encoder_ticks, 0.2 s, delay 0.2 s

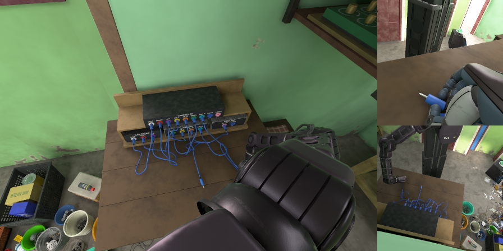R joints -12 60 -36 61 107 -73 -120, 101 -403 -1, -40 -3 -91, -7 100 0, 6, tips 17 26 90, 15 51 91, 5 37 62, -9 33 56, -18 32 50. Torso joints 892. Base. Head -41 54. Camera 104 -51 744, 45 -38 -81, -65 -76 0
1913,2734,1643,2742,3269,1221,684,6,17,26,90,15,51,91,5,37,62,-9,33,56,-18,32,50,892,0,0,2048,1585,2661

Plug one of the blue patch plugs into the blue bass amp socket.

1918,2729,1642,2734,3267,1217,679,5,14,24,90,16,44,92,5,37,63,-9,34,56,-18,32,50,892,0,0,2048,1585,2661
